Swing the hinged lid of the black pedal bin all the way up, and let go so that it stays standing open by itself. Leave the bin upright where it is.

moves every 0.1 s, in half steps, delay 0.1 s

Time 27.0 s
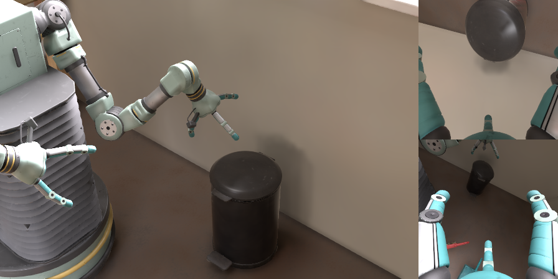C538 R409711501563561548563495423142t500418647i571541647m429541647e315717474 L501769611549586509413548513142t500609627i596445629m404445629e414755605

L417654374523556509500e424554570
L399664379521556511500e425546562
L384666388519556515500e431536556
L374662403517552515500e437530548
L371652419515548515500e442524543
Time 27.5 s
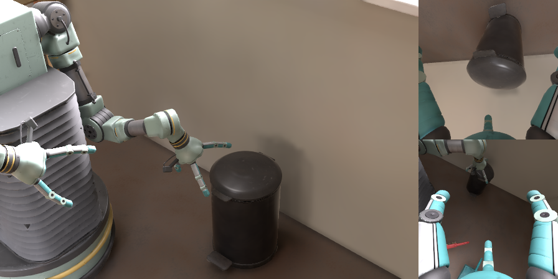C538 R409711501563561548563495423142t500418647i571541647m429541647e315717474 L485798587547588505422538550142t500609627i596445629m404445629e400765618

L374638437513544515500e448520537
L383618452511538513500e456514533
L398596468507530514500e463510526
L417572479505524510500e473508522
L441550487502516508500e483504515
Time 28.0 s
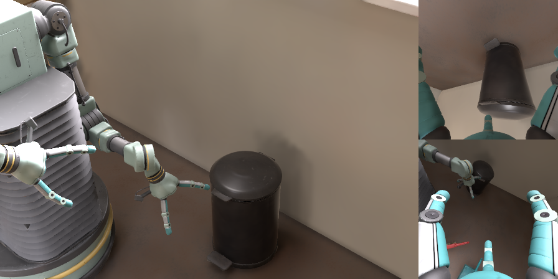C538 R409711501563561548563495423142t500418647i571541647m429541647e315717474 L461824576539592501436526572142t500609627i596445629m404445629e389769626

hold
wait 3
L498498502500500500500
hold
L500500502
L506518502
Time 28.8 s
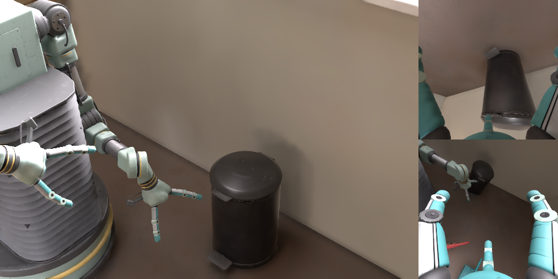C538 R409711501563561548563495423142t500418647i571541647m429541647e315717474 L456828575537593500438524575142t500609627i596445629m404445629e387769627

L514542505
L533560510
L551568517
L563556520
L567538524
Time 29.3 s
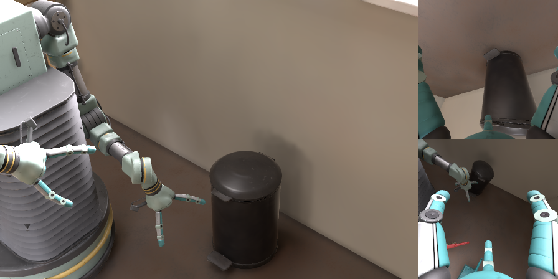C538 R409711501563561548563495423142t500418647i571541647m429541647e315717474 L461837576537593501438524575142t500609627i596445629m404445629e394768627

L559512523
L549492519
L535476514
L523464509
L512452505
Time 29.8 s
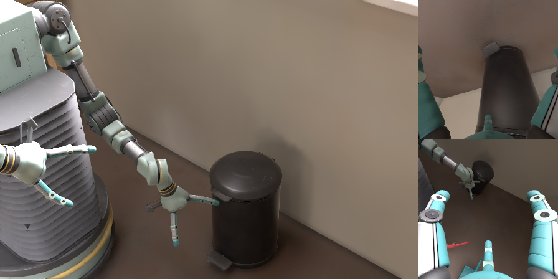C538 R409711501563561548563495423142t500418647i571541647m429541647e315717474 L471838580537593500438524575142t500609627i596445629m404445629e401766628

L506442506
L509424510500498500500
L515404513500496498500
L525382519502494498500
L534368526502492498500m497500497e509496487
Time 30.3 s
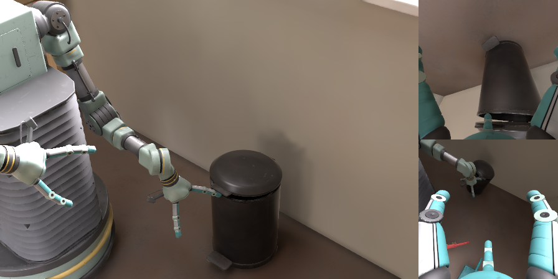C538 R409711501563561548563495423142t500418647i571541647m429541647e315717474 L473828581537593500438525575142t500609627i596445629m407445630e400767629

L542362534500490498500
L552360543500488496500m496499497
L561366553500488496500m496499497
L569374560502486496500m497499497
L576382566502486496500
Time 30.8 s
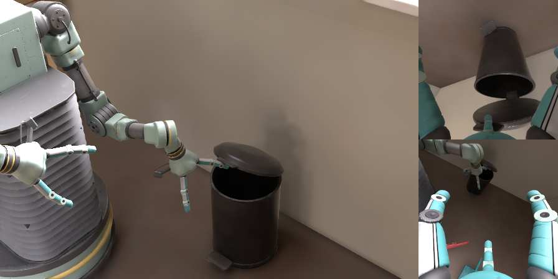C538 R409711501563561548563495423142t500418647i571541647m429541647e315717474 L481804587539592503434525571142t500609627i596445629m404445629e403765626

L582390572502484496500
L589400579502484496500
L593412587502486496500e583460509
L595426593504486496500m496498496
L598438597504488496500
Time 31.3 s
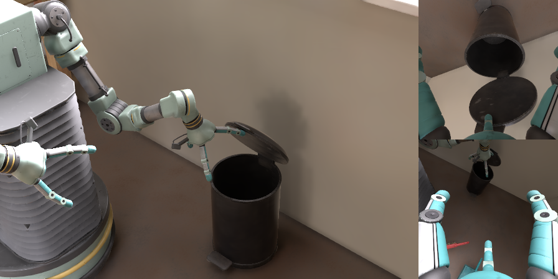C538 R409711501563561548563495423142t500418647i571541647m429541647e315717474 L498782602540591508428526564142t500609627i596445629m405446629e418758623

L591452595502490496500
L585464589502492496500
L570478578502494498500m497498496
L560486567
L545492554
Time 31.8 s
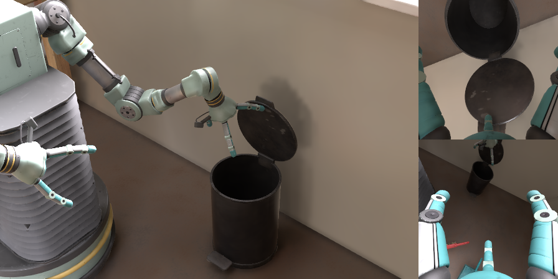C538 R409711502563561548563495423142t500418647i571541647m429541647e315717474 L515775619541590512425527560142t500609627i596445629m405446629e430751631

L534494542m495497495
L522496527m497498497
L511498515m498499499
hold
L502498506m499500499
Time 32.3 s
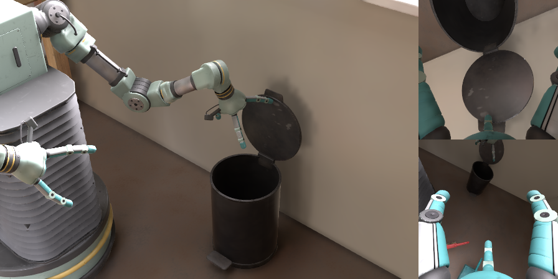C538 R409711502563561548563495423142t500418647i571541647m429541647e315717474 L520774625542590512425527560142t500609627i596445629m405445629e433749635

hold
hold
L483498487
L466496470500498500500m497499497
L439494449e462528460
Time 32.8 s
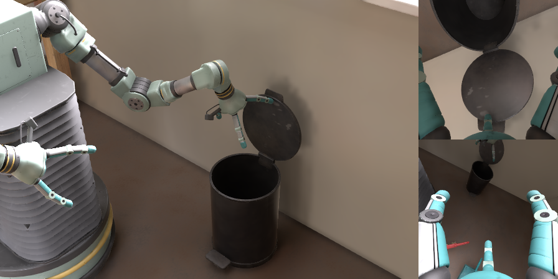C538 R409711501563561548563495423142t500418647i571541647m429541647e315717474 L520774625542590513425527560142t500609627i596445629m406445630e433749635

L420486436500500498500m499499499
L404480433502500496500
L396476434
L399474444
L405474453
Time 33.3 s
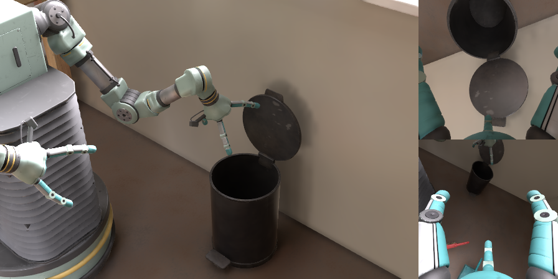C538 R409711502563561548563495423142t500418647i571541647m429541647e315717474 L507772615544589513425528560142t500609627i596445629m404444628e423755626

L422476464500500498500
L438482473
L459486484
hold
hold
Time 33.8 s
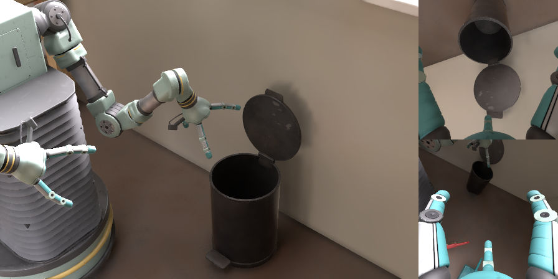C538 R409711501563561548563495423142t500418647i571541647m429541647e315717474 L492769607545588513426529560142t500609627i596445629m404444628e413759615

hold
hold
hold
hold
hold
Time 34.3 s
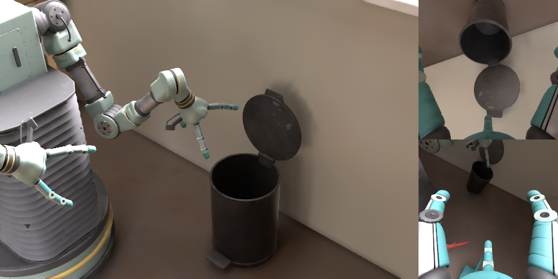C538 R409711501563561548563495423142t500418647i571541647m429541647e315717474 L491768607545588513426529560142t500609627i596445629m404444628e412759614

hold
hold
hold
hold
hold
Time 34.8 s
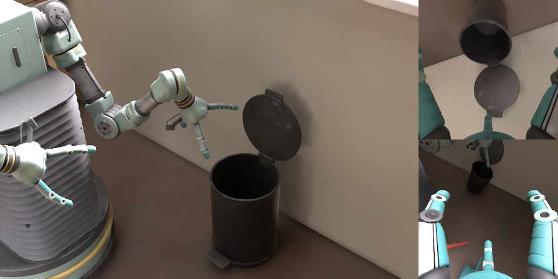C538 R409711501563561548563495423142t500418647i571541647m429541647e315717474 L491768607545588513426529560142t500609627i596445629m404444628e412759614

done
